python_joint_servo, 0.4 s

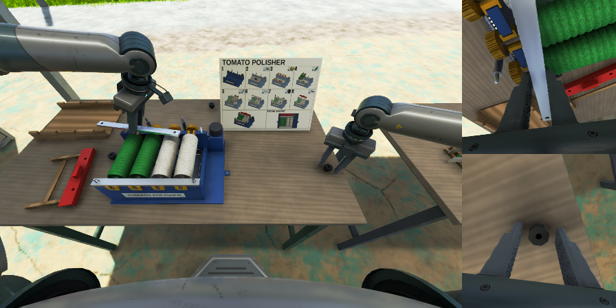R joints 84 67 -97 119 -98 80 -96, 493 -376 17, 0 0 -100, -51 -86 0, 48. L joints 109 43 -109 116 86 -102 -33, 560 324 167, 7 44 -89, -98 22 3, 21. Torso joints 676. Base. Head 0 52. Camera 131 0 566, 61 0 -79, 0 -100 0
right.servo_j([1.470, 1.170, -1.696, 2.086, -1.717, 1.402, -1.675])
right.gripper.move(0.048)
left.servo_j([1.898, 0.750, -1.903, 2.021, 1.508, -1.780, -0.584])
left.gripper.move(0.021)
torso.move(0.676)
base.move(0.000, 0.000, 0.000)
head.move(0.001, 0.909)

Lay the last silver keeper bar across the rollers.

right.servo_j([1.469, 1.171, -1.696, 2.088, -1.718, 1.401, -1.673])
left.servo_j([1.897, 0.504, -1.973, 1.840, 1.623, -1.767, -0.315])
left.gripper.move(0.000)
head.move(0.003, 0.909)
